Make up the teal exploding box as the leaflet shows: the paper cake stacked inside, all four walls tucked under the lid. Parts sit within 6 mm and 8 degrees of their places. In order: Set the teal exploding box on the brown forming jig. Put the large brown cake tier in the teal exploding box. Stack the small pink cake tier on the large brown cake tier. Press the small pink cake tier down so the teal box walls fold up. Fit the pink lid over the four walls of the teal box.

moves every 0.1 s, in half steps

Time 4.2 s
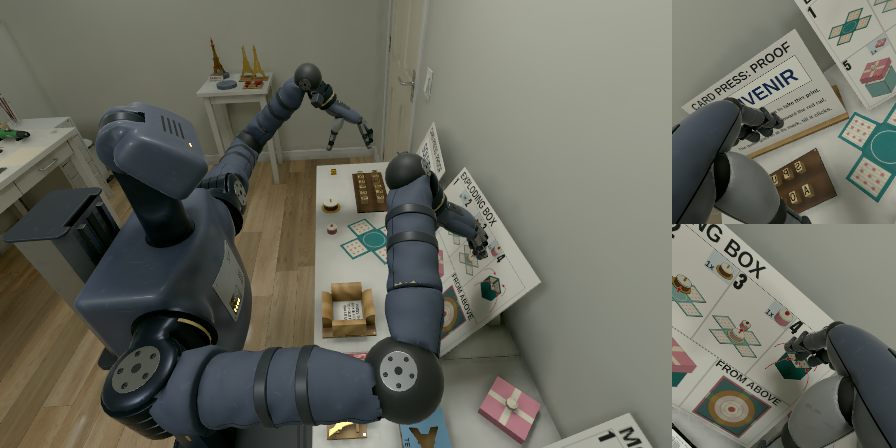C540 R556624374500600500600500507096t515488623i521606624m504606625r487607622l472604602e518599296 L510616478500600500400500493096t515512623i521394624m504394625r487393622l472396602e430620498

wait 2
Li501500500r500511501l500502501
Li502500500m501500500r500542494l502524507
Li502500500m502500500r502563467l506554496
Lr503551448l507561468
Lr502523457l505538455
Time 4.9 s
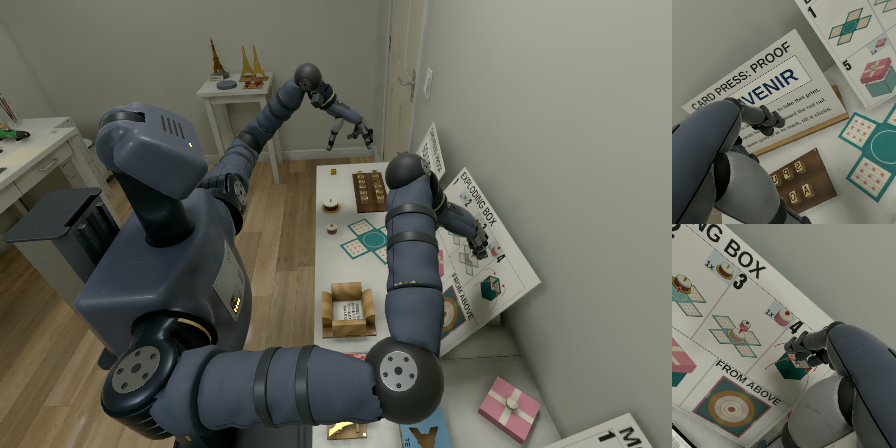C540 R556624374500600500600500507096t515488623i521606624m504606625r487607622l472604602e518599296 L510616478500600500400500493096t515512623i523394624m506394625r489457591l477451597e430620498

Ll501511465
Ll500500486
Lr500500498l500499494
Lr500500498
Ri501500500r500489501l500498501 Lr500500498
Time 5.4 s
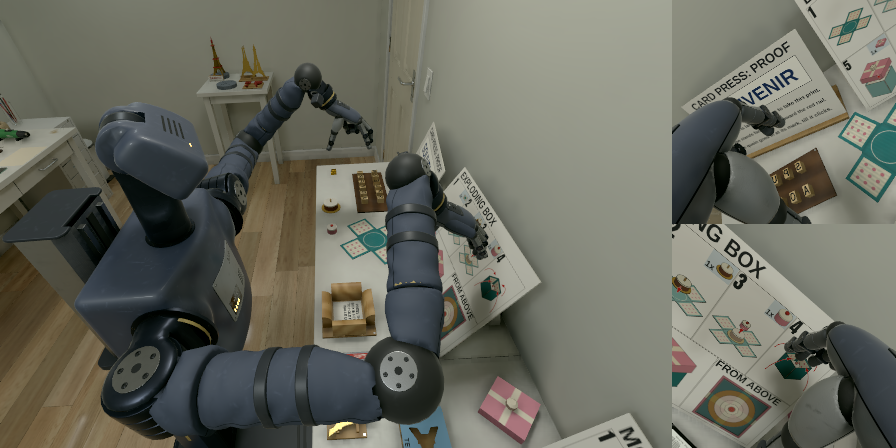C540 R556624374500600500600500507096t515488623i521606624m504606625r487607622l472604602e518599296 L510616478500600500400500493096t515512623i523394624m506394625r490461569l478461561e430620498

Ri502500500m501500500r500458494l502476507 Lr500500498
Ri502500500m502500500r502437467l506446496
Rm502500500r503450448l507439468 Lr500500498
Rr502477457l505462455 Lr500499499
Rl501489465 Lr500499499
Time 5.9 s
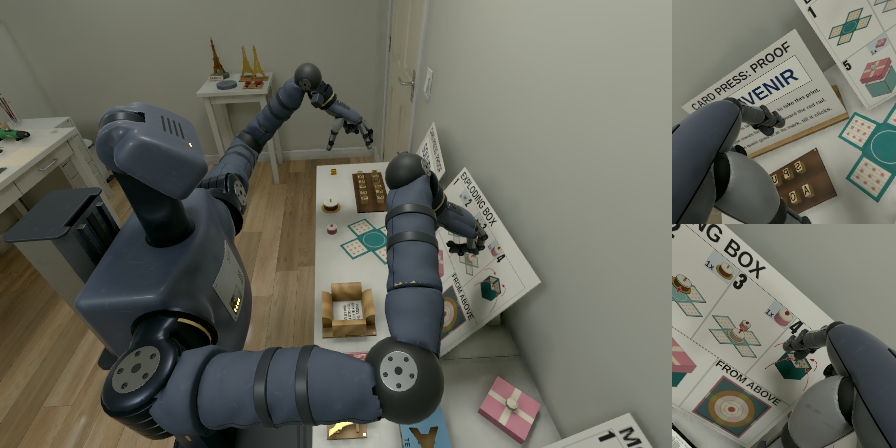C540 R556624374500600500600500507096t515488623i523606624m506606625r490540575l479538577e518599296 L510616478500600500400500493096t515512623i523394624m506394625r490460567l478461560e430620498

Rl500500486
Rr500500498l500501494
Rr500500498 B496500505
Rr500500498 B486500518
Rr500500498 L495498502 B473499536
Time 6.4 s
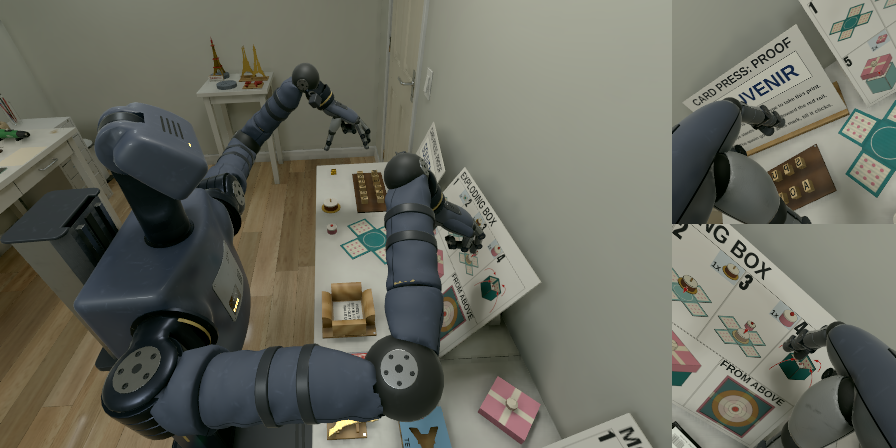C540 R554625377499600500600501509096t515488623i523606624m506606625r490539569l478539560e517599298 L506616480499600500400499491096t515512623i523394624m506394625r490460566l478461560e424620498

R489494503 B462498551
R486492506r500500498 L485496503 B455498560
Rr500501499 B451497564
Rr500501499 B452497564
B457498556
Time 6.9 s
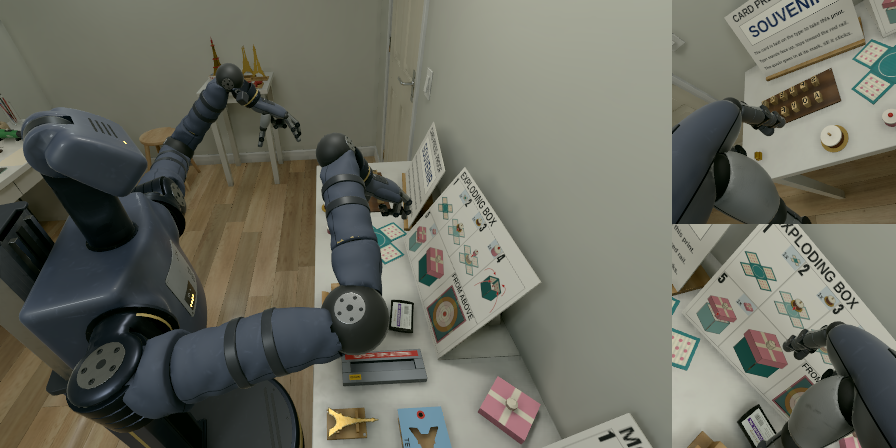C540 R521624404500600500595500531096t515488623i523606624m506606625r490540567l478539560e504599319 L450616493500600500405500469096t515512623i523394624m506394625r490460566l478461560e368621492

B465498544
B476499531
R508504497 B490500512
L512502499
hold
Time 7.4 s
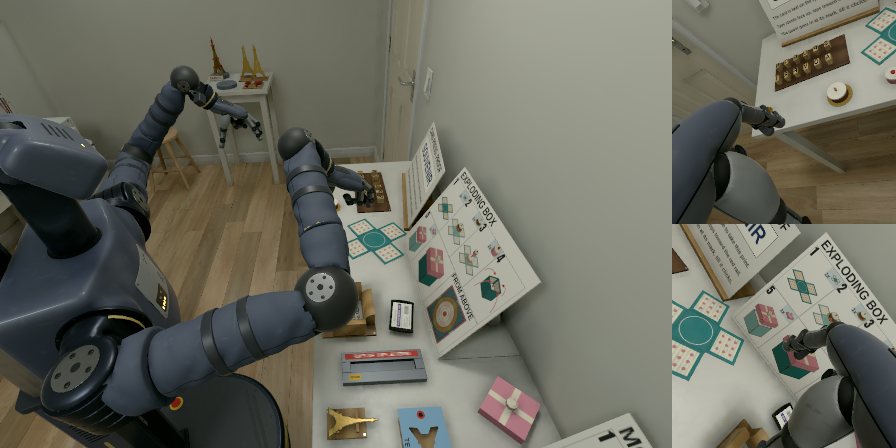C540 R505624412500600500592500540096t515488623i523606624m506606625r490540566l478539560e497599325 L426616494500600500408500460096t515512623i523394624m506394625r490460566l478461560e345621485

hold
R494496499
hold
hold
hold
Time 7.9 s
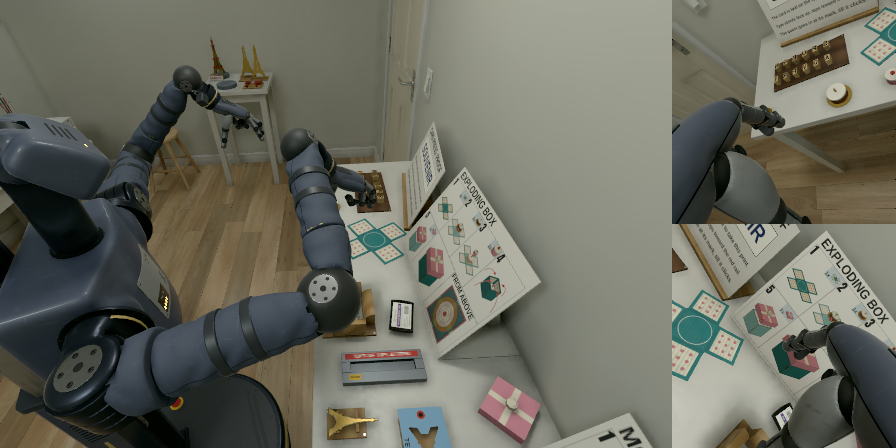C540 R506624412500600500592500540096t515488623i523606624m506606625r490540566l478539560e497599325 L427616494500600500408500460096t515512623i523394624m506394625r490460566l478461560e345620485

L503500499
hold
hold
Le508506502
L500500500e516516504
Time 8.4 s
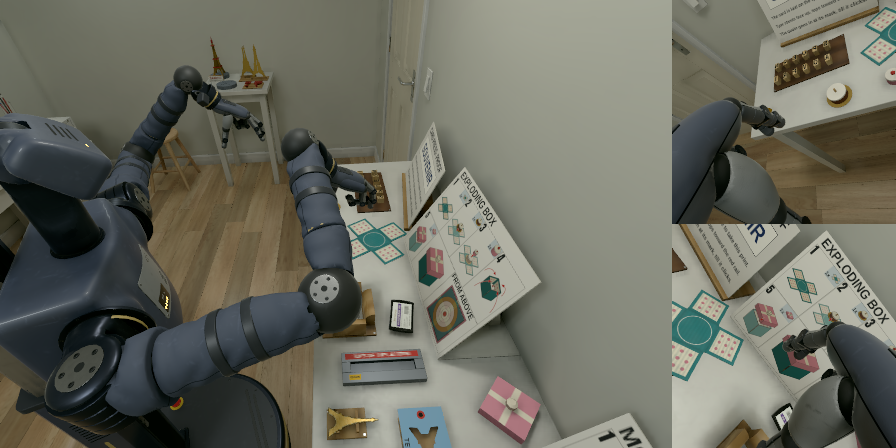C540 R506624412500600500592500540096t515488623i523606624m506606625r490540566l478539560e497599325 L427616494500600500408500460096t515512623i523394624m506394625r490460566l478461560e346621485

Le516520504
Le522526505
Le533530506
Le540530505
Le547534505
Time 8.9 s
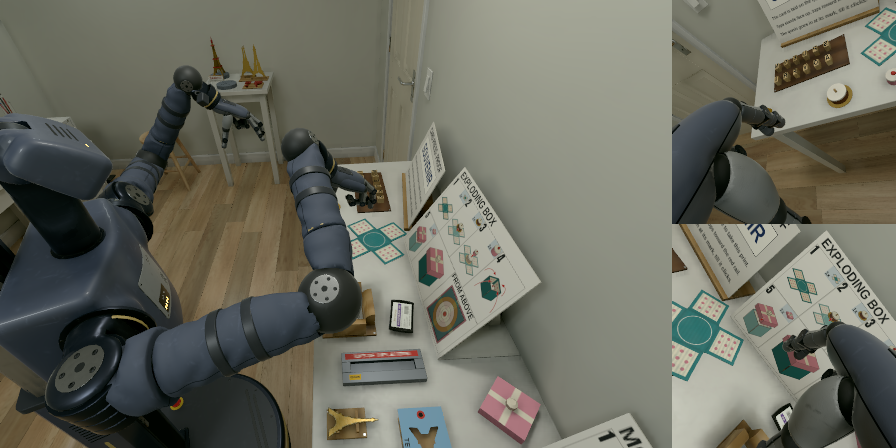C540 R506624412500600500592500540096t515488623i523606624m506606625r490540566l478539560e497599325 L427616494500600500408500460096t515512623i523394624m506394625r490460566l478461560e354628487

Le553536503
Le538524502
hold
hold
hold
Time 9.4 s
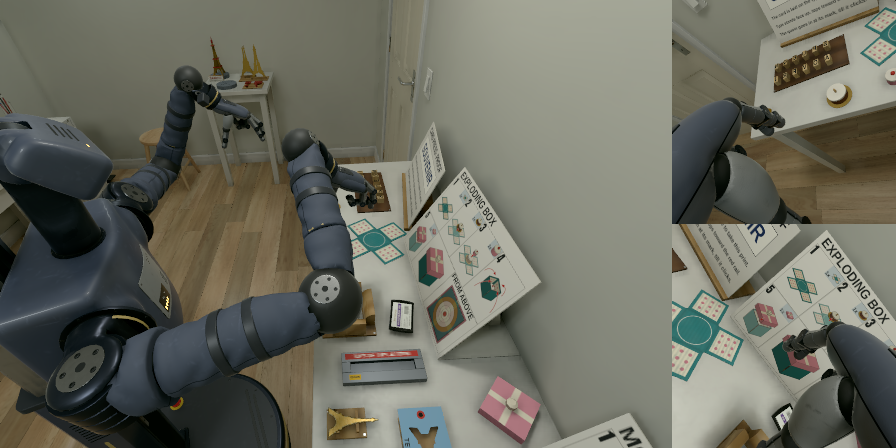C540 R506624412500600500592500540096t515488623i523606624m506606625r490540566l478539560e497599325 L427616494500600500408500460096t515512623i523394624m506394625r490460566l478461560e361633487

hold
R506508476500502500500t500502501i500497501m500498500 L520512488t500499501i500503501m500502500e487488500
R512518452500506500500t500510501i500487501m500490500 L543524475500498500500t500490501i500508501m500510500e472470501
R519528426500510500500t500511501i500486501m500488500 L563534463t500489501m500511500e470452502
R523536408500512500500t500514501i501489500m500488500 L577542457500498500500t500492501i501505500m500505500e511476506
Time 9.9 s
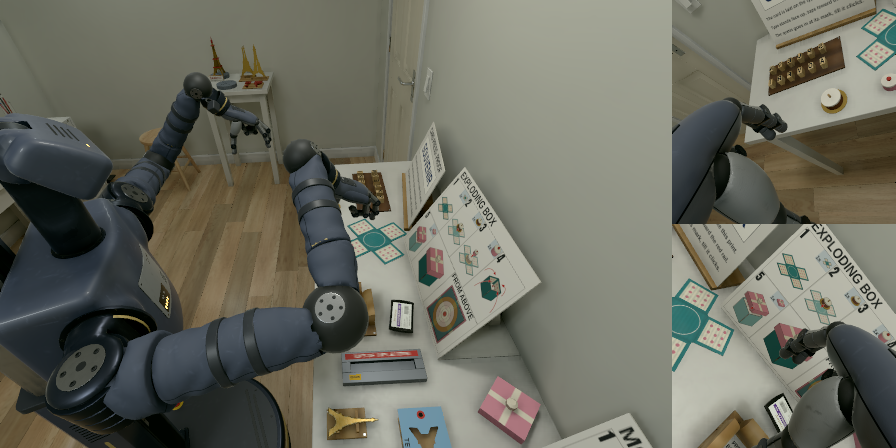C540 R508627402500600500593500536084t515496624i523594626m506598625r490540566l478539560e499602316 L435621490499600500409499459087t515504624i523402626m506402625r490460566l478461560e357627488

R524538402500512500500t500512500i501490500m500488500 L585548454497496501500t500498500i501500500e564514507
R525538405499510502500t500512500i500489500m500488500 L589550452t500491501i500504501m500504500r500500499l501500499e587538503
R525536405499510502500t500512500i500489500m500488500 L588548454500496500500t500499500i500503500m500503500r501500500e582530498
R522536403500512500500t500511500i500489500m500488500 L584548452t500492501i500505501m500504500r500500499e573520495
R523536401500512500500t500509500i500495500m500495500 L582546451500498500500t500504499i500500499m501500500r500500501e575522490
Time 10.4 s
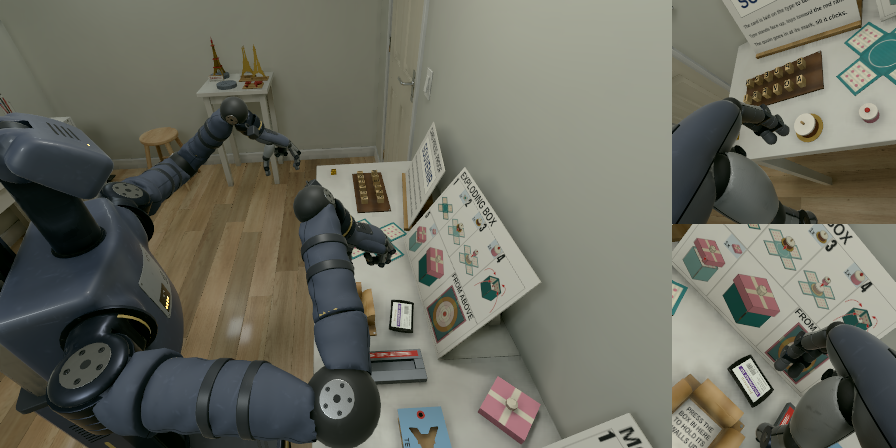C540 R515638376501600501597499526049t515515625i524578626m506579625r490540566l478539560e500610290 L459634477498600499410498456076t515497625i524406626m506406625r490460566l479461559e377633488

R523538401499512502500t500502500i500496500m500495500 L583548453500496500500m500499500r499500500
R524538404499512502500t500502500m500497500 L585550454500496500500m500499500
R525536405498512499500t500503499i500496499m500497499r500500499l501500499 L585550454t500502500
R524536402498512499500t501515497i499491498m500493498r500500497l501500498 L583548453500498500500
R522536403500512500500t500504499i500498499m500498499r500500499l500500499 L583548453500496500500
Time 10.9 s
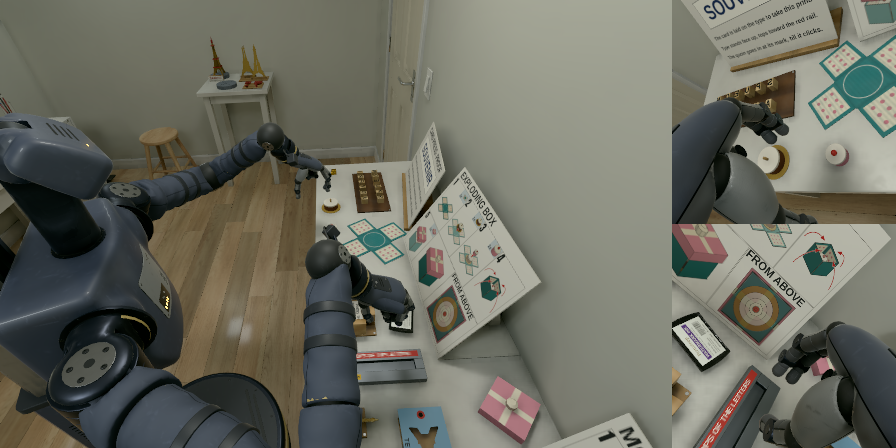C540 R522648349500600500599499514033t515523624i524570625m506572624r490540565l479539559e491616265 L483648465496600498411496454080t515501624i524406625m506406625r490460566l479461559e400641482

R526536403500512500500t500497501i500503501m500501501r500500501l500500501 L585548454500496500500
R535536408499512502500l500500501 L585548454500496500500
R549534415499510502500 L582550455
R564530425500510500500 L580554459498498499500
R582524444 L576566468498498499500
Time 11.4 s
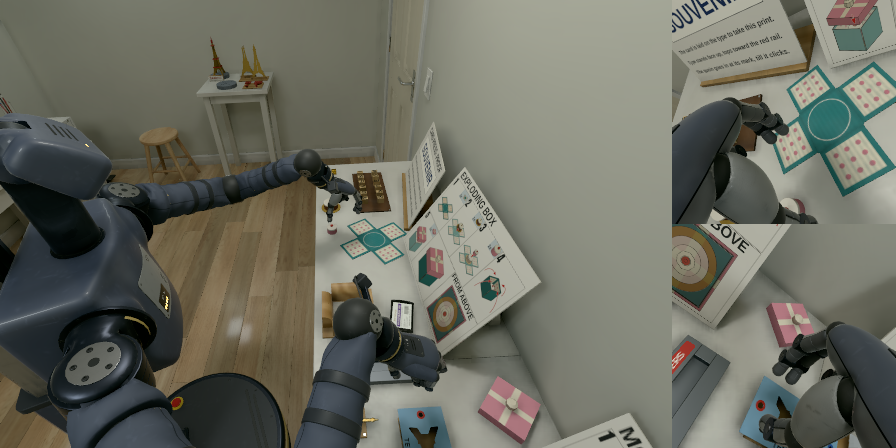C540 R534658324500600500600500504038t515520625i524573626m506573625r490540566l479539560e479619248 L506662452495600497413495451080t515501624i524406625m506406625r490460566l479461559e419646469

R594518464500504500500 L568574479500498500500
R601512483 L548568491
R607506495499502497500 L530552500
R606502501 L512528502
R606502504 L502508501
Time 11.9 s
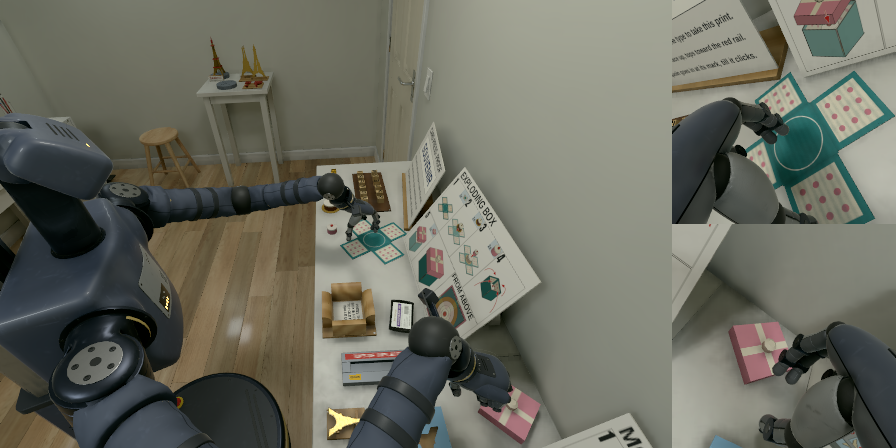C540 R563661319499600500600501502038t515520625i524573626m506573625r490540566l479539560e486621257 L518677449495600497413494451080t515501624i524406625m506406625r490460566l479461559e425650462

R605506506
R597514506
R563528504
R529536504
R507526504
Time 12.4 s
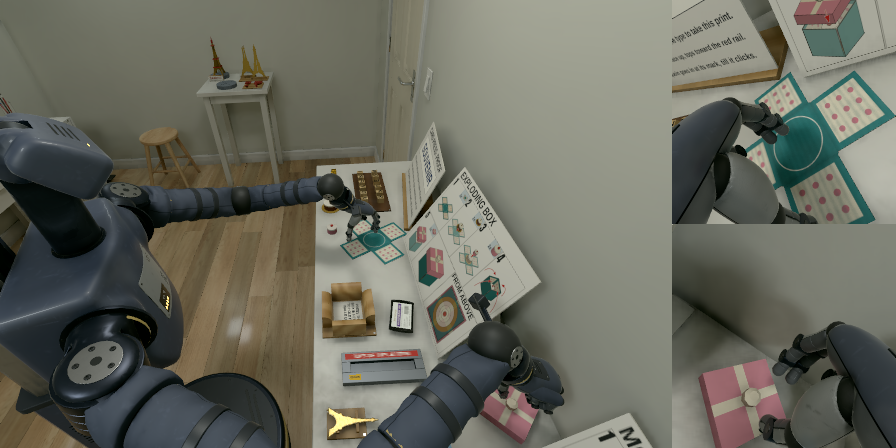C540 R583667320499600500600501502038t515520625i524573626m506573625r490540566l479539560e494623271 L518677449495600497413495451080t515501624i524406625m506406625r490460566l479461559e424650462

hold
hold
hold
hold
L500500500
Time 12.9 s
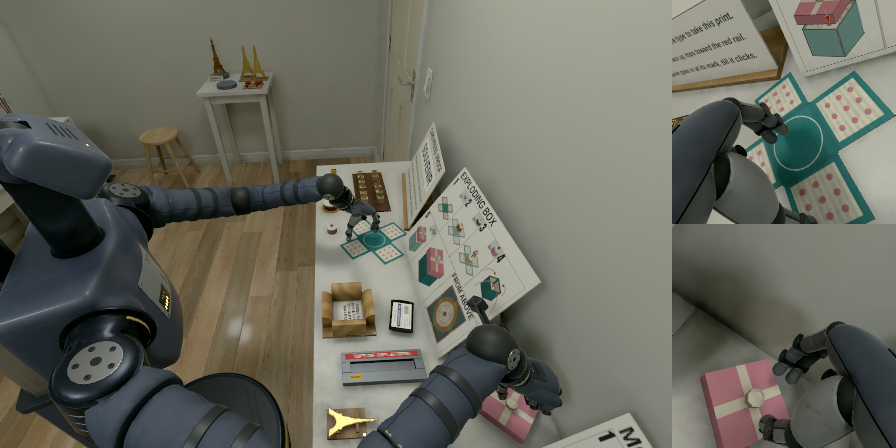C540 R583668320500600500600500502038t515520625i524573626m506573625r490540566l479539560e494624271 L518677449495600497413495451080t515501624i524406625m506406625r490460566l479461559e424650462

L502508501
L508524502
L510534503500498500500
L508534502
L504528500
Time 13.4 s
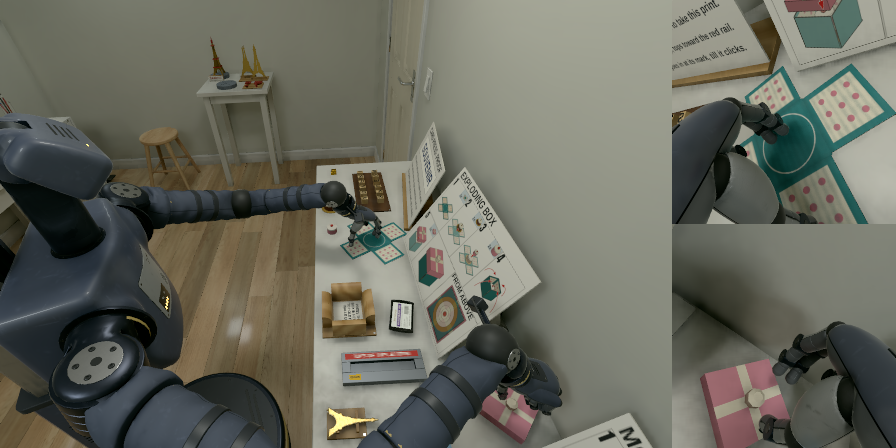C540 R583668320500600500600500502038t515520625i524573626m506573625r490540566l479539560e494624271 L520684450495600497414494450080t515501624i524406625m506406625r490460566l479461559e425653460

L502524501
L493516496
L474508489
L466508478
L469508468
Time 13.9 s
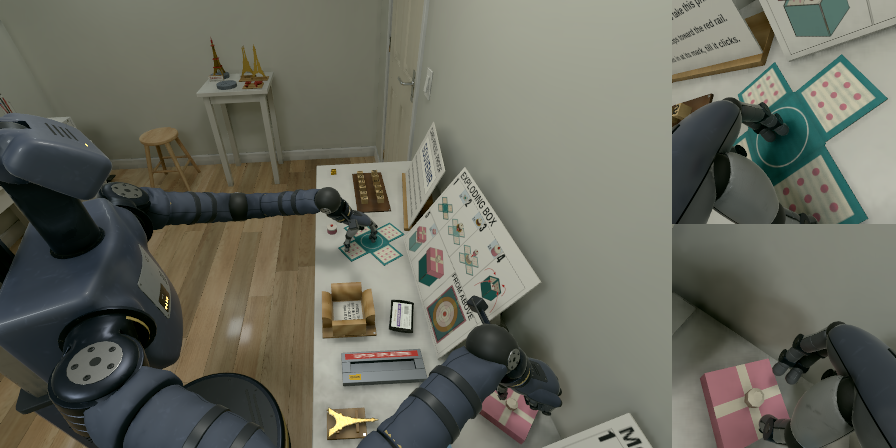C540 R583668320500600500600500502038t515520625i524573626m506573625r490540566l479539560e494624271 L515686446497600498414496450082t515501624i524406625m506403625r490460566l479461559e421656461

L475506462498506504500m500504501
L478506459498512504500m501505501
L478506461498516504500m501505501
L471508464498520504500m501505501
L466508471498520504500
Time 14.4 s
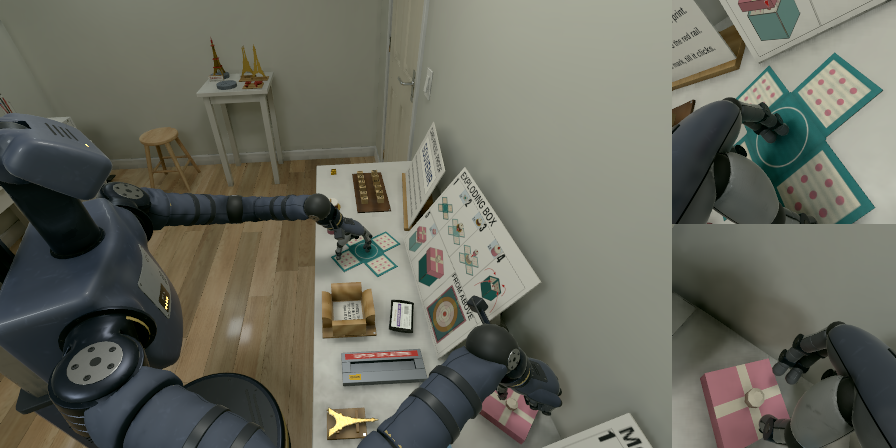C540 R583668320500600500600500502038t515520625i524573626m506573625r490540566l479539560e494624271 L509686437497600499408496461081t515501624i524406625m506404625r490460566l479461559e418658462

L461508475498520504500
L457508479498520504500
L454508485498520504500m501505500
L454508489498520504500
L453508491498520504500
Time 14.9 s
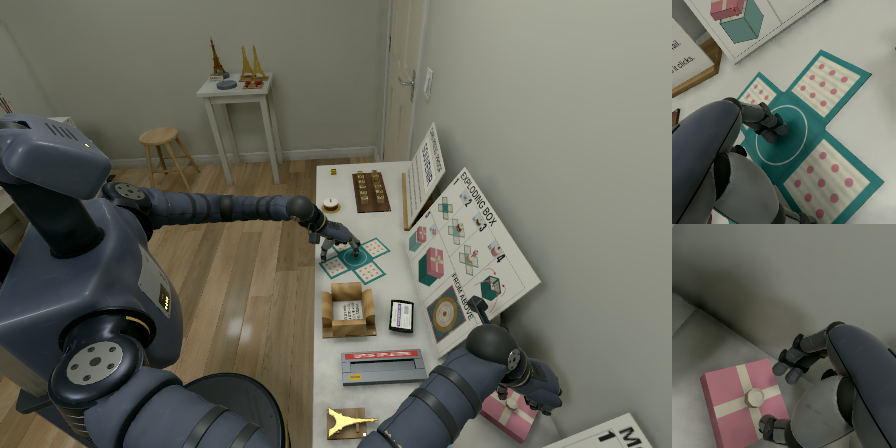C540 R583668320500600500600500502038t515520625i524573626m506573625r490540566l479539560e494624271 L498686432497600500402497479080t515501624i524406625m507406625r490460566l479461559e410660466

L451506494498520504500
L449506498498520504500m500504501
L450506501498518504500
L453506500500516504500m499504501
L464506499500512504500
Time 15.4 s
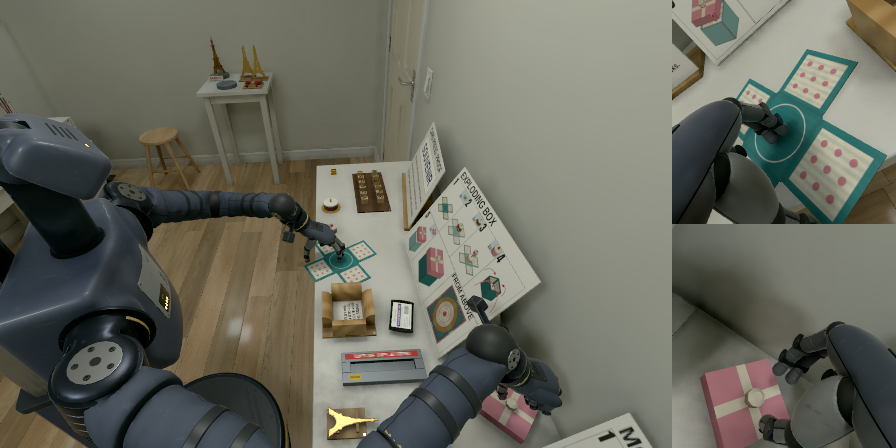C540 R583668320500600500600500502038t515520625i524573626m506573625r490540566l479539560e494624271 L486686432497600501400497496080t515501624i524406625m507406625r490460566l479461559e399660472

L482506500
hold
hold
L488506501
L479506498
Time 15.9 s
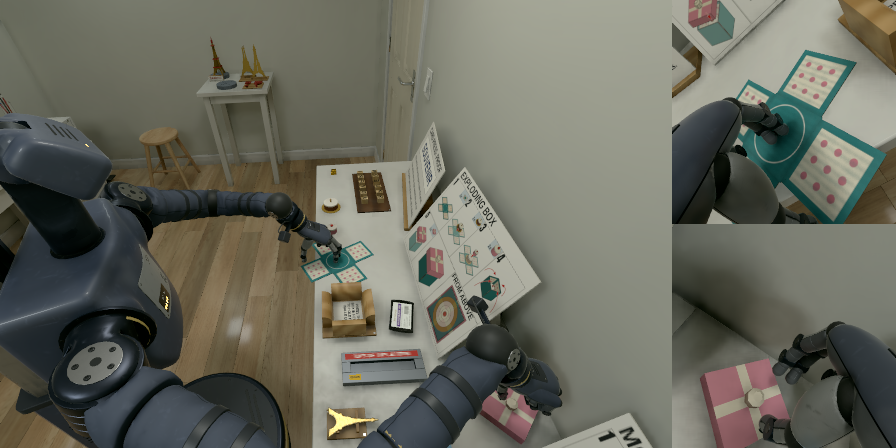C540 R583668320500600500600500502038t515520625i524573626m506573625r490540566l479539560e494624271 L484686431497600500400497497080t515501624i524406625m506406625r490460566l479461559e397659473

L477506497
L479504498
L485488499499498502500
L492472498500492500500t500496500i500506500m500506500
L495464497502480496500t500488500i500514500m500511499e514490503
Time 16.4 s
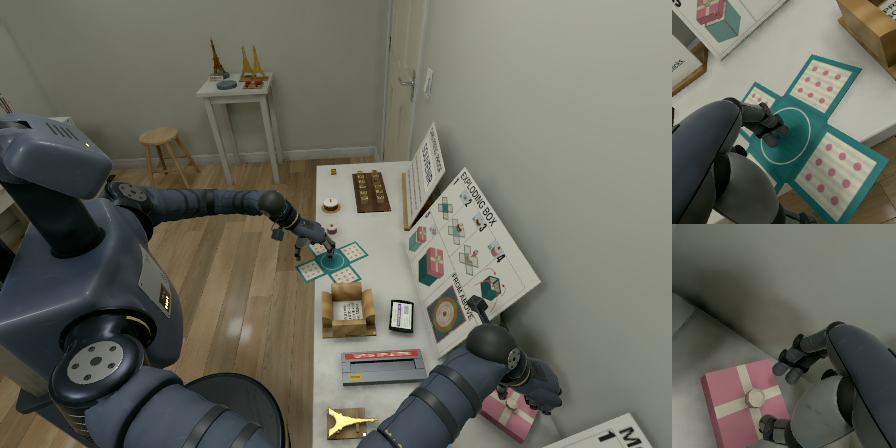C540 R583668320500600500600500502038t515520625i524573626m506573625r490540566l479539560e494624271 L480682431497600500400497492073t515499624i524409625m506411626r490460566l479461559e395659474

L493468496502470492500t500488500i500514500m500512499
L493472496503466490500t500488500i500513500m500512500
L493474496503466490500t500489500i500512500m500512500
L493474496504466488500t500490500i500512500m500512500
L492476494505468487500t500490500i500504500m500505500
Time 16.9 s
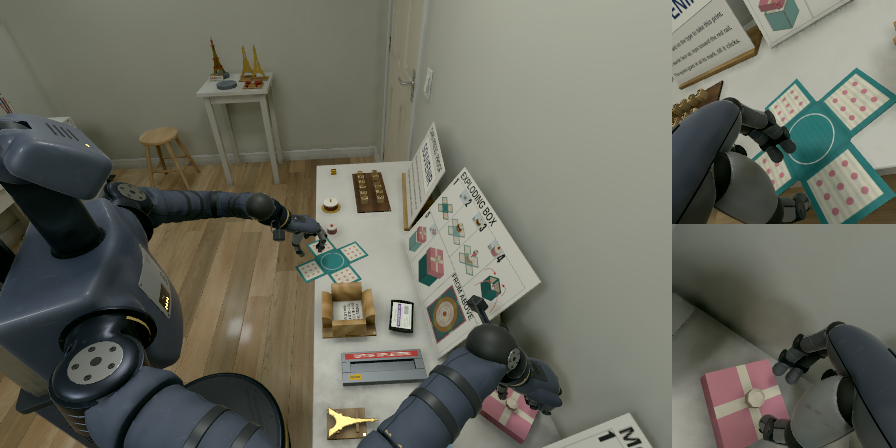C540 R583668320500600500600500502038t515520625i524573626m506573625r490540566l479539560e494624271 L478674430507600504408508461035t515481624i524430625m506431625r490460566l479461559e399660472

L486482488508474480500t500491500i500504500m500504500
R500500500 L482490484512484473500t500497500m500503500
L480498483516492470500t501485496i499511498m500511497r500500498l500500499
L478504482517498468500t500495499i500502500m500502500r501500500l500500501
L479506480517500468500t501482495i499507498m500507497r500500498l500500499
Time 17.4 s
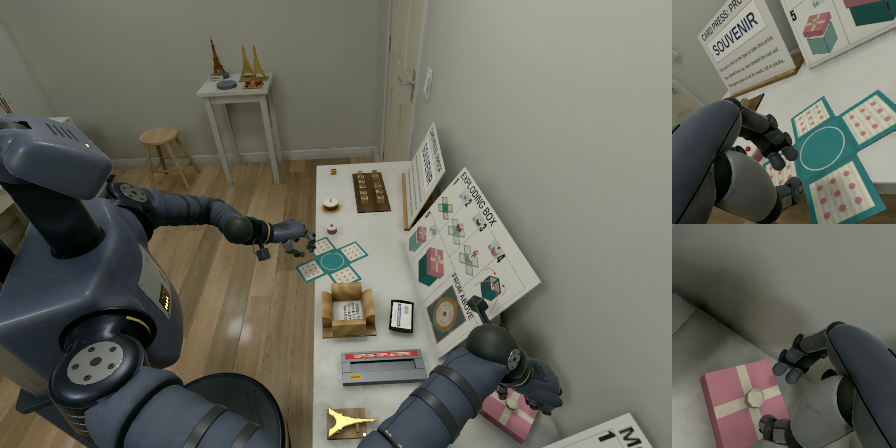C540 R583668320500600500600500502038t515520625i524573626m506573625r490540566l479539560e494624271 L474672426533593518419537454015t516467623i523437624m506438624r490460565l479461559e397665469

L479506480519500469500t499506502i501496501m500495502r500500501l500500501e475516496
L479506480519500469500e475516496
L479506480517500468500m500494502e472518492
L479506480518500466500e473520490
L480508483519500467500t500501500
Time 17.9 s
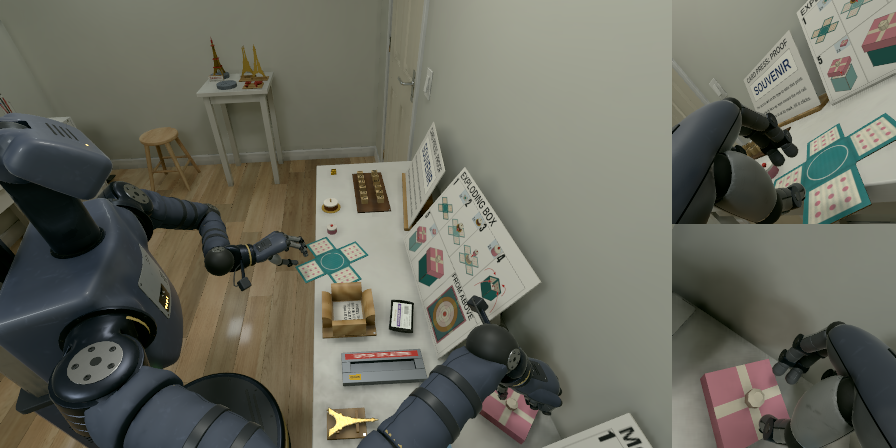C540 R583668320500600500600500502038t515520625i524573626m506573625r490540566l479539560e494624271 L469673421559574533435567464024t515473624i524434625m506434625r490460566l478461560e390670467

L480508483519500469500
L481508481517500468500
L481508481518500466500
L482508482518500466500e490514488
Re500492500 L484512483517500468500e497512489
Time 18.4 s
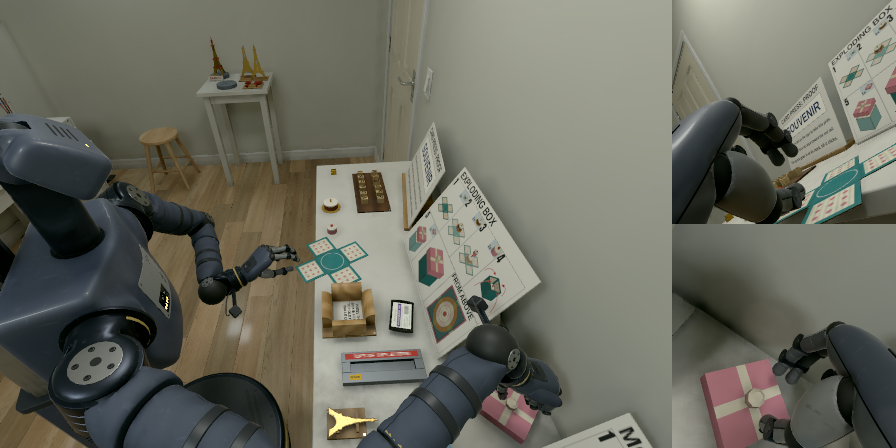C540 R583668320500600500600500502038t515520625i524573626m506573625r490540566l479539560e494624271 L465675416577546543460589477024t515473624i524434625m506434625r490460566l478461560e384675464

L487520486517500468500e496512486
L491532491518500466500e497514485
L496542495518500466500e491520479
L500552500519500469500e484526471
L504556502518500471500e486528466
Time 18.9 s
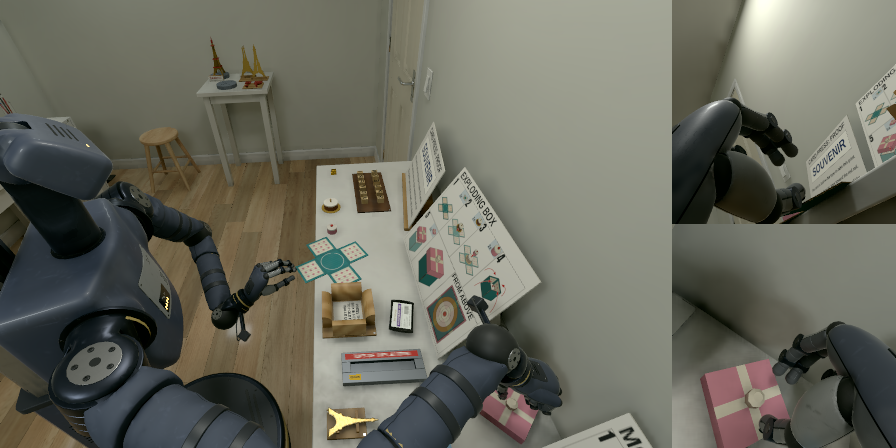C540 R583668320500600500600500502038t515520625i524573626m506573625r490540566l479539560e494623271 L464684414587512549489599494024t515473624i524434625m506434625r490460566l478461560e382680458

L504546502513500475500e493524467
L502532501509500482500e498518474
L500518500e499510486
hold
hold
hold
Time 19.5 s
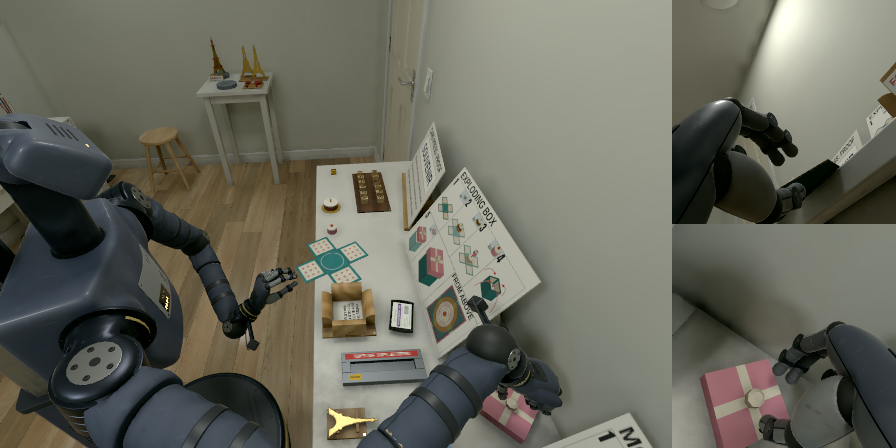C540 R583668320500600500600500502038t515520625i524573626m506573625r490540566l479539560e494623271 L464690414587500549500600500024t515473624i524434625m506434625r490460566l478461560e381684453

L511500508500500500500
L521500516
L526500518
L528498519t500496500i500504500m500504500
L526498518t500495500m500505500
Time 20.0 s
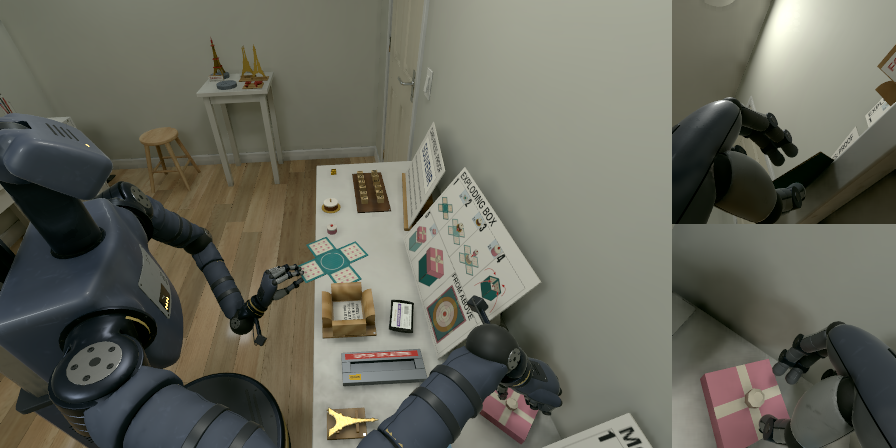C540 R583668320500600500600500502038t515520625i524573626m506573625r490540566l479539560e494623271 L470690418587500549500600500022t515472624i524434625m506434625r490460566l478461560e383683454

L521500516i500505500m500505500
L513500509t500496500i500505500m500505500
Lt500496500i500505500m500505500
L500500500t500496500i499505500m500505500
Lt500496500i499505500m500505500
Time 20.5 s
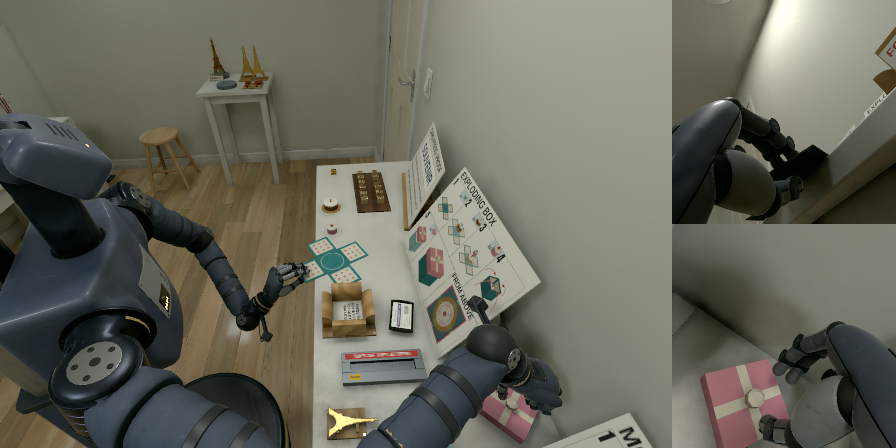C540 R583668320500600500600500502038t515520625i524573626m506573625r490540566l479539560e494623271 L473690420587500549500600500007t515465624i524442625m506443625r490460566l478461560e384682454

Lt500496500i500505500m500505500
Lt500496500i500505500m500505500
Lt500496500i500504500
Lt500499499i500501499m500501499
Lt501494498i499502499m500503498r500500499l501500499
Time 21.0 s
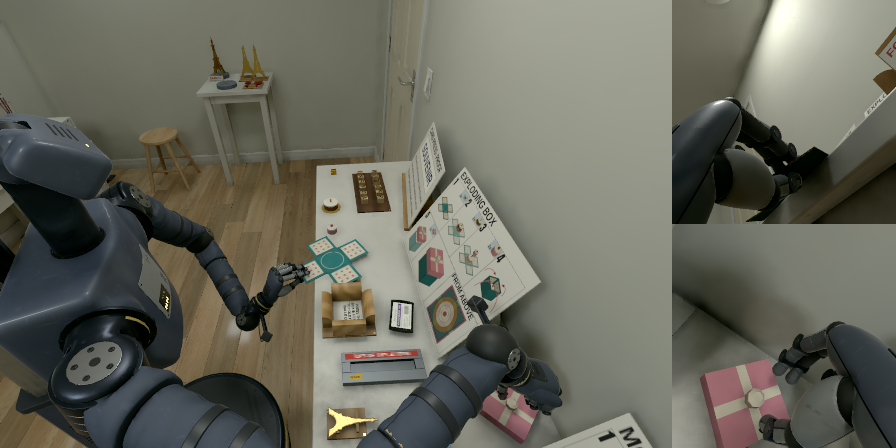C540 R583668320500600500600500502038t515520625i524573626m506573625r490540566l479539560e494623271 L473690420587500549500600500000t515462625i524447626m506448626r490460566l478461560e384682454

L500496500t501490496i499504498m500504497r500500497l501500497
L500482500501500498500t501489496i499505498m499505497
L500462500502500496500i499505498r500500497l501500497
L500448500503500495500r500500497l501499497
L499442502504500493500m500505498
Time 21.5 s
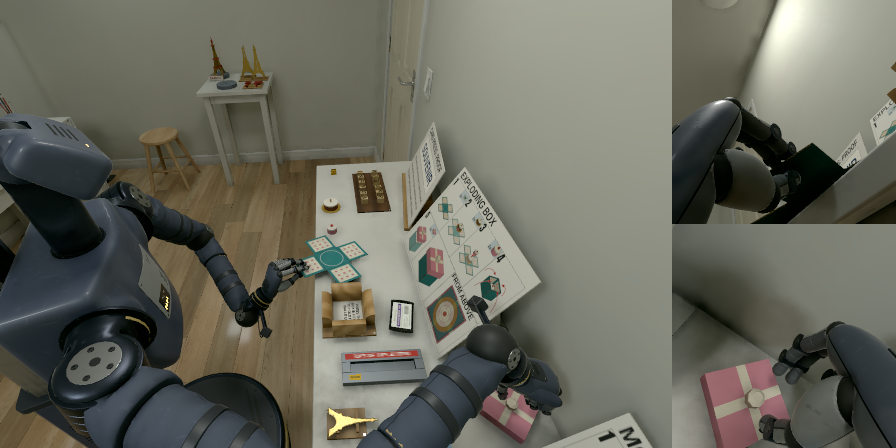C540 R583668320500600500600500502038t515520625i524573626m506573625r490540566l479539560e494623271 L473683420587498549502600501000t515460624i524448625m506448625r490460562l479461556e384681457

L500438500504500493500r500500497l500500498e507482522
L499438497504500493500r500499497l500500498e510482519
L501440489504500493500
L503446481504500493500
L504466471r500499498l500499498
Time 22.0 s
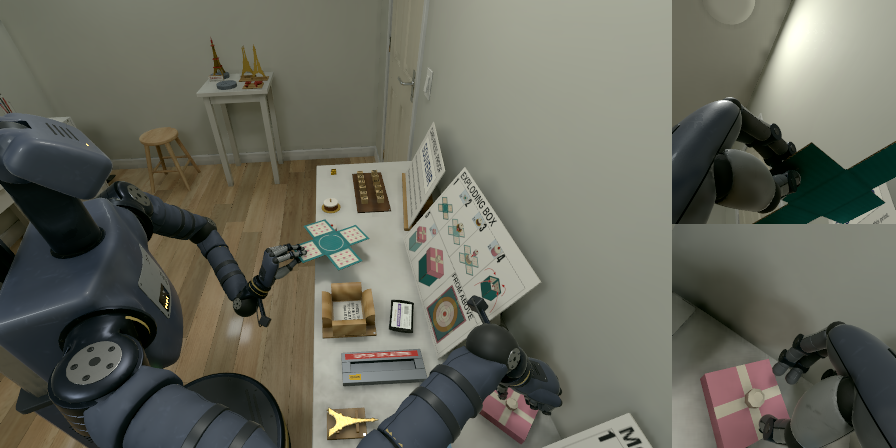C540 R583668320500600500600500502038t515520625i524573626m506573625r490540566l479539560e494622271 L473666418587491549508600504000t515460624i524448625m506448625r490459558l479460553e387677460

L505488464
L504498475501502498500
Lr499499499l500499499
hold
hold
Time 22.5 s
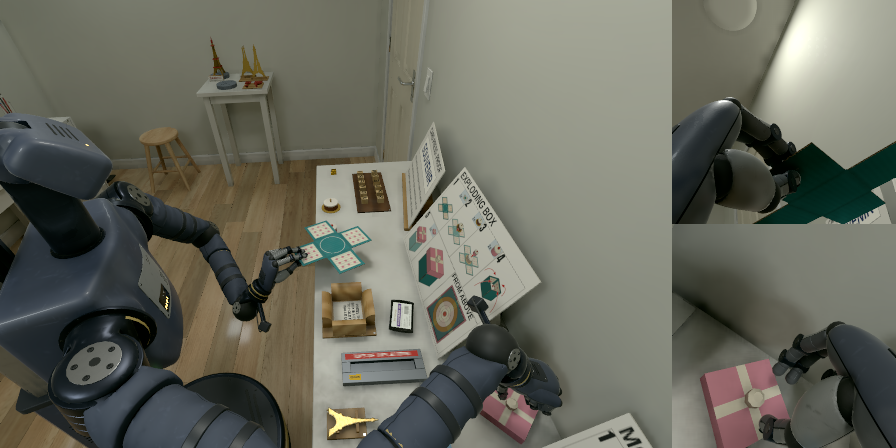C540 R583668320500600500600500502038t515520625i524573626m506573625r490540566l479539560e494622271 L474664413587489548509599505000t515460624i524448625m506448625r490458556l478458551e389679457

hold
L503500486500508500500
L504500471501518498500
L505498455502528496500
L508498446502534496500
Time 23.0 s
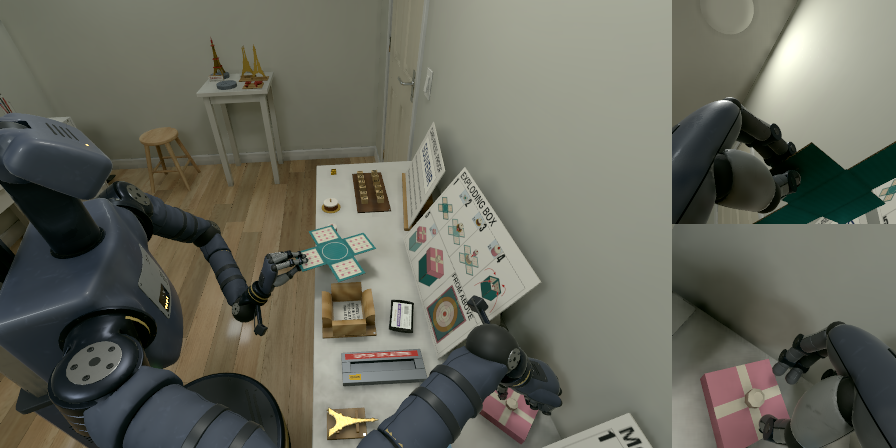C540 R583668320500600500600500502038t515520625i524573626m506573625r490540566l479539560e494622271 L475664407592488537511599504000t515460624i524448625m506448625r490458556l478458551e390679457

L510500442501538498500
L511502440502538496500e529488504
L512506443502532496500
L511516449501526498500
L507528456501516498500
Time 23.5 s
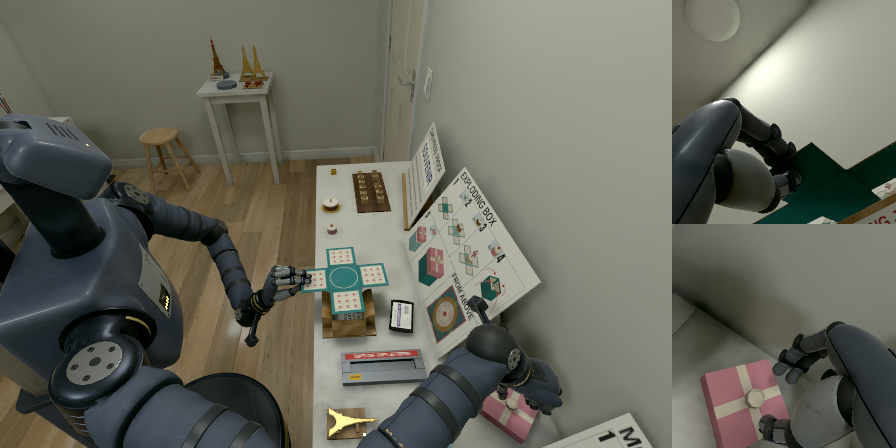C540 R583668320500600500600500502038t515520625i524573626m506573625r490540566l479539560e494623271 L479666390599485506515599501000t515460624i524448625m506448625r490458556l478458551e397678456

L506536463500508500500
L505538469
L504536475
L503530486
L500524496t501493498i499504499r500499500
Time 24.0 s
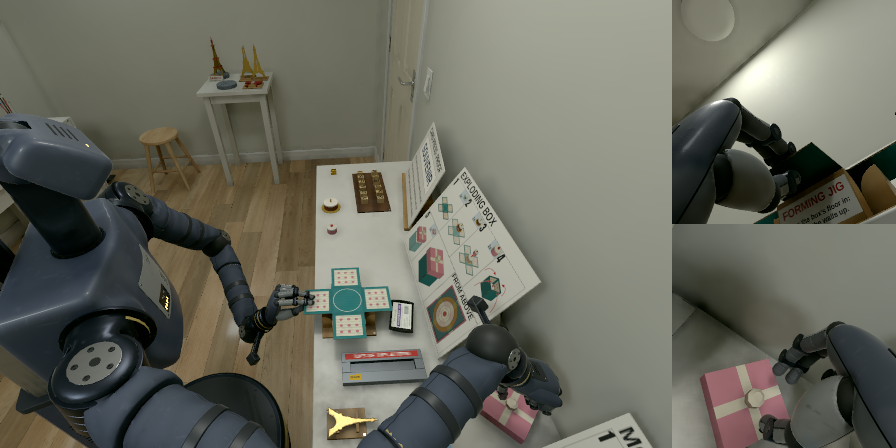C540 R583668320500600500600500502038t515520625i524573626m506573625r490540566l479539560e494623271 L480675382599485503515599501000t515460624i524448625m506448625r490458556l478458551e400682448

L498514499t500498499i500501499m500502499
L500506500t500501500i500499500m500499500r500501500
L500502500t500502500i500498500m500498500r500501500
Lt500503500i500496500m500496500
Lt500504500i500496500m500495500
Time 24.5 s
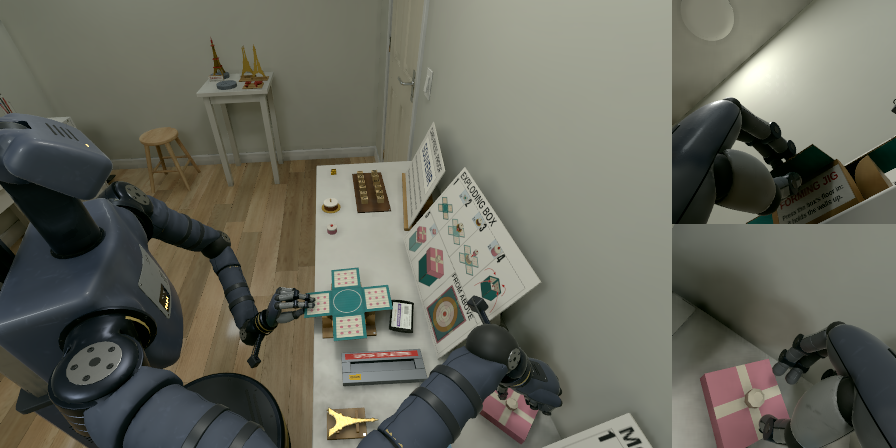C540 R583668320500600500600500502038t515520625i524573626m506573625r490540566l479539560e494623271 L480677382599485503515599501002t515462624i524445625m506445625r490458556l478458551e400682447

Lt500509500i500490500m500489500r500500503l500501504
Li500491500r500501503l500501503
Lr500501507l501502505
L500500500l500500503
Ll500499503
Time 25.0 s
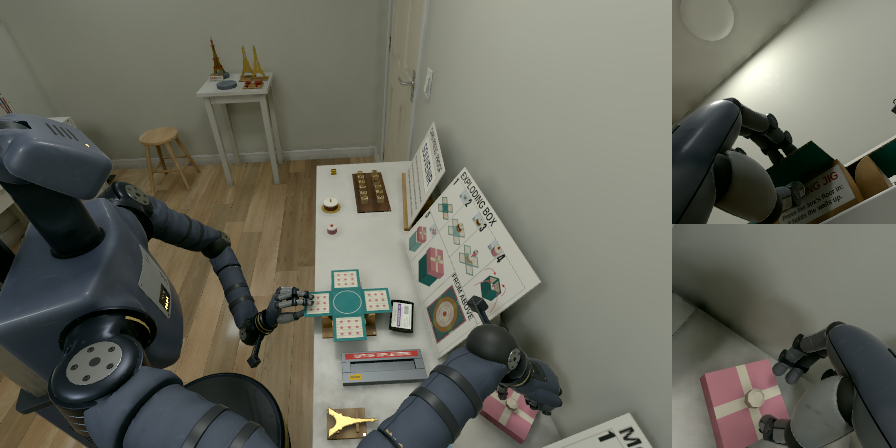C540 R583668320500600500600500502038t515520625i524573626m506573625r490540566l479539560e494623271 L480678382599485503515599501021t515471624i524435625m506435625r490460563l478460556e400682448

Lr500500502l500500502
L496500500r500500502
L478500500r500500502
L459498501l501500501
L452490504500500504500
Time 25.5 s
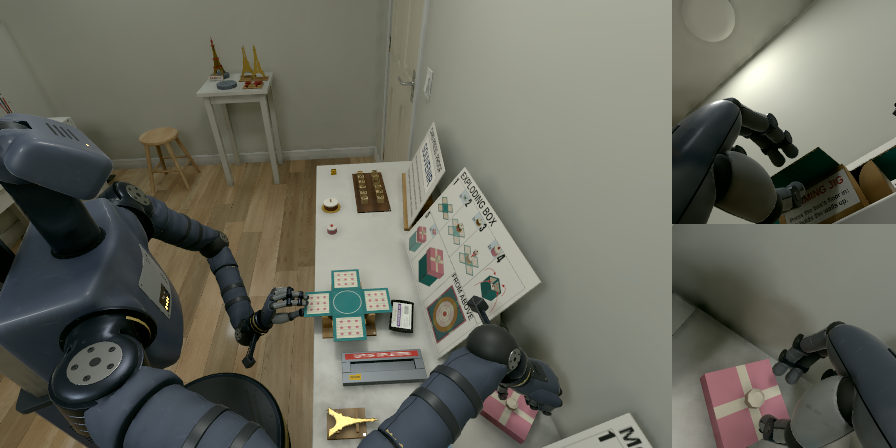C540 R583668320500600500600500502038t515520625i524573626m506573625r490540566l479539560e494623271 L475677382599485503515599501022t515471624i524435625m506435625r490460566l478460558e397683449

L456480511501500512500t500505501i500495500m500495500
L472464519500500522500t500514501i500487500m500487500l500501501e471478546
L490448528499500531500t500521500i500479500m500479500
L500444534499500536500t500517500
L505450537499500536500
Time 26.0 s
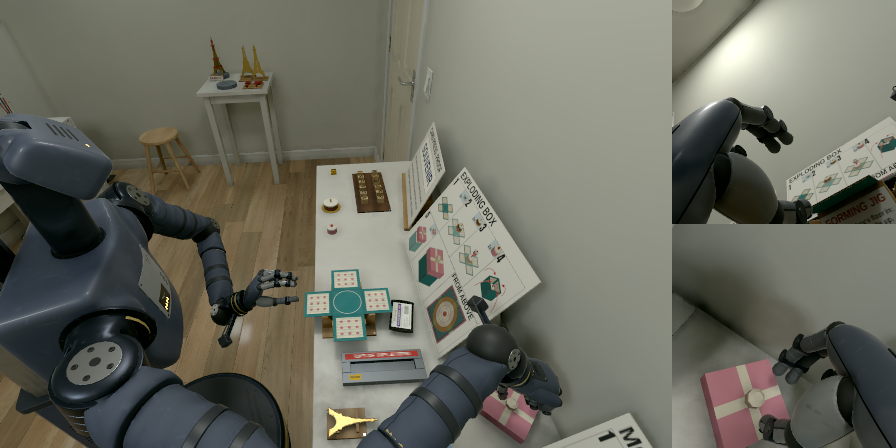C540 R583668320500600500600500502038t515520625i524573626m506573625r490540566l479539560e494623271 L469668388600509503491600500059t515490625i524416625m506415626r490460566l478461559e388677461

L516460542499500536500
L528470546499500536500
L537476549498500538500e506450544
L541480551498500538500e513442543
L541484551499500536500e514440541
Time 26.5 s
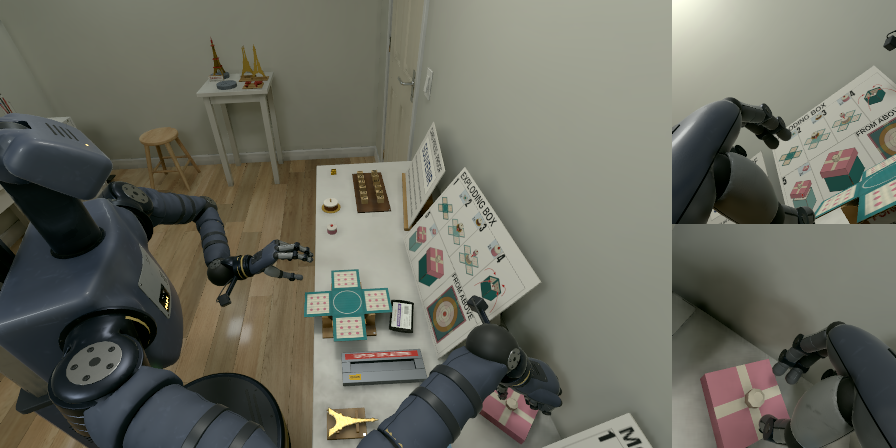C540 R583668320500600500600500502038t515520625i524573626m506573625r490540566l479539560e494622271 L477661401590543503457590499066t515494625i524413625m506413625r490460566l478461559e387664473

L540484553498500538500
L540484553500500538500
L542486554500500538500
L540488562498498538500
L536490573498496538500
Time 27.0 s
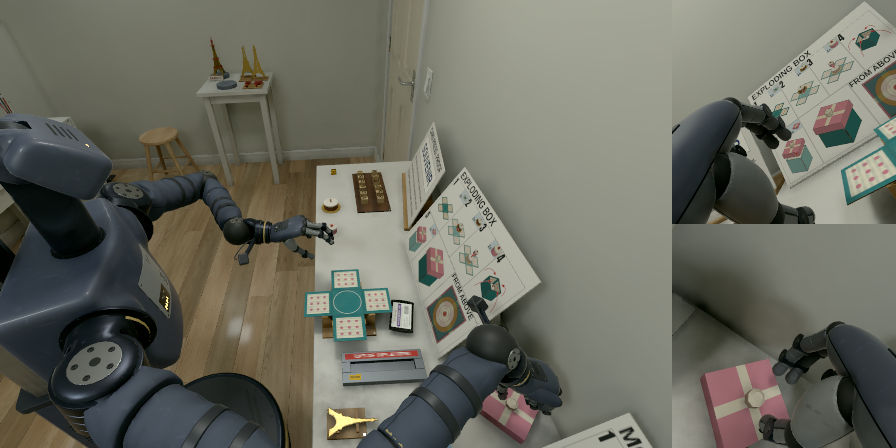C540 R583668320500600500600500502038t515520625i524573626m506573625r490540566l479539560e494623271 L488658416570572502428570498066t515494625i524413625m506413625r490460566l478461559e391645482

L529492587498496538500e483418532
L523496598497496535500e472422528
L515500605495494531500
L508502606495492527500
L506504605496492525500
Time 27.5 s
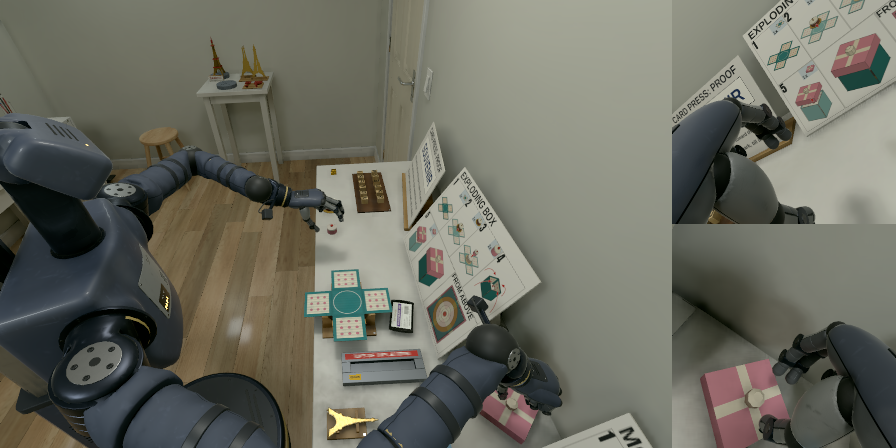C540 R583668320500600500600500502038t515520625i524573626m506573625r490540566l479539560e494623271 L492658443544590503411544492066t515494625i524413625m506413625r490460566l478461559e383627489

L506506605497492523500
L506506605497492523500
L505506607499492524500
L505508607499492524500
L504508604497492523500e513478500
